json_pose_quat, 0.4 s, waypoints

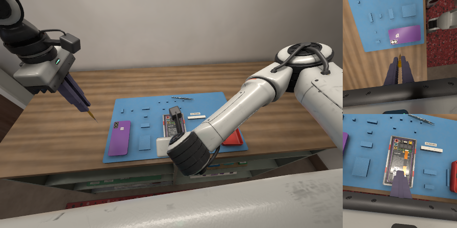R 344 -57 45, 49 -3 -87, -4 -100 1, 0. L 436 229 187, 0 0 -100, -100 4 0, 10. Base. Head -8 54. Camera 142 -10 505, 58 -8 -81, -13 -99 0
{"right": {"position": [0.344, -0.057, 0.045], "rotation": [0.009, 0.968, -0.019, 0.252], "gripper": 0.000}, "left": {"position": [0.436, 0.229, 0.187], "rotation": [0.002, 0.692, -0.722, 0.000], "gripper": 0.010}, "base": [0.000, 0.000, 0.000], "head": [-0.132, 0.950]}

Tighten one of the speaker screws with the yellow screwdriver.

{"right": {"position": [0.355, -0.048, 0.065], "rotation": [-0.101, 0.970, -0.021, 0.222], "gripper": 0.022}, "left": {"position": [0.436, 0.229, 0.188], "gripper": 0.000}, "head": [-0.134, 0.949]}
